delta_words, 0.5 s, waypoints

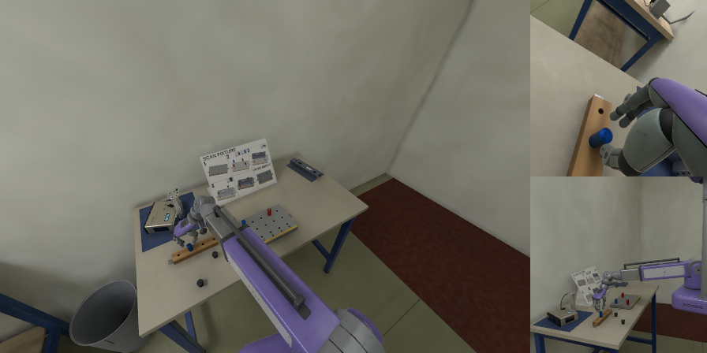R -338 755 465, 0 100 1, -97 0 -23, 33, tips 15 24 122, 24 72 123, 6 71 123, -8 32 78, -18 32 70. Base. Head -16 39. Camera 840, 0 63 77, 100 0 0

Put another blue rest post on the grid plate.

R left 1 down 32 near 1 ccw 1 open 1t500501500i500500500m500500500r500500500l500500500
